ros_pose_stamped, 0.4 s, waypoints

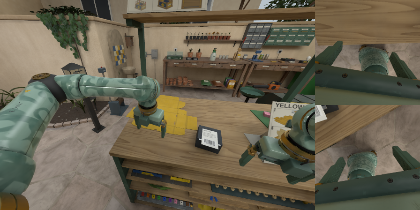R 461 -199 175, 11 0 -99, 0 -100 0, 110. L 461 203 173, 11 1 -99, 0 -100 -1, 110. Base. Head 25 33. Camera 170 36 520, 77 35 -54, 42 -91 0
right_pose: {position: {x: 0.4606, y: -0.1994, z: 0.1746}, orientation: {x: -0.999, y: -0.001, z: -0.053, w: 0.002}}
right_gripper: {position: 0.1100}
left_pose: {position: {x: 0.4607, y: 0.2033, z: 0.1731}, orientation: {x: -0.999, y: -0.001, z: -0.053, w: 0.007}}
left_gripper: {position: 0.1100}
base: {forward: 0.0000, left: 0.0000, turn_left: 0.000}
head: {pan: 0.430, tilt: 0.568}

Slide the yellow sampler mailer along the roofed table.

right_pose: {position: {x: 0.4603, y: -0.1985, z: 0.1750}, orientation: {x: -0.999, y: -0.001, z: -0.053, w: 0.001}}
left_pose: {position: {x: 0.4603, y: 0.2040, z: 0.1732}, orientation: {x: -0.999, y: -0.001, z: -0.053, w: 0.006}}
base: {forward: 0.0164, left: 0.0998, turn_left: -0.040}
